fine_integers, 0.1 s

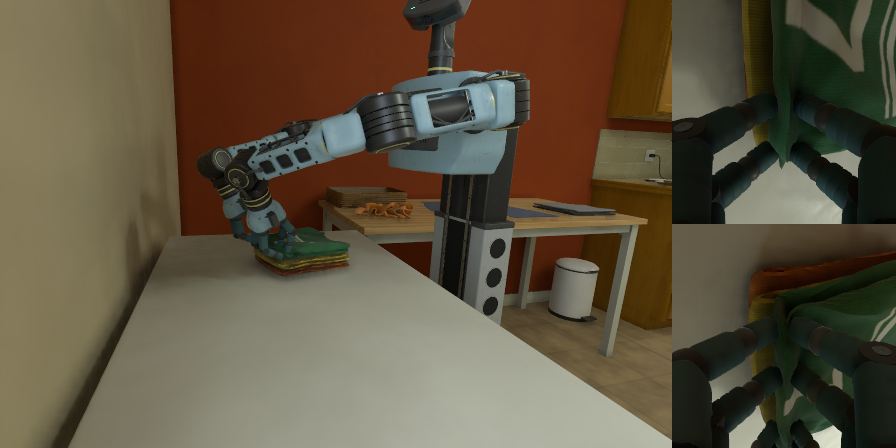R 487 -133 68, -47 7 -88, -87 -18 45, 3, tips 19 -10 128, 19 9 129, -19 11 130, -19 -8 129. L 465 -21 69, -40 -26 -88, -87 -19 46, 8, tips 18 13 130, 19 -11 130, -19 -11 129, -19 11 129. Base. Camera 707 836 325, -40 -89 -21, -91 41 4
48724,-13325,6844,21517,-18221,-6111,273,1867,-970,12842,1857,923,12918,-1857,1075,13010,-1857,-766,12856,46451,-2135,6854,21013,-16283,-2225,774,1816,1292,12976,1857,-1102,12953,-1857,-1091,12918,-1857,1107,12943,0,0,0

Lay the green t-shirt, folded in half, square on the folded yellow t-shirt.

49207,-13173,7154,21539,-18203,-6099,2321,1867,-2071,13142,1857,2123,13118,-1857,2075,13110,-1857,-2166,13156,46871,-2105,7175,21024,-16272,-2213,3005,1916,2392,13176,1857,-2402,13153,-1857,-2391,13118,-1857,2219,13114,5,15,1
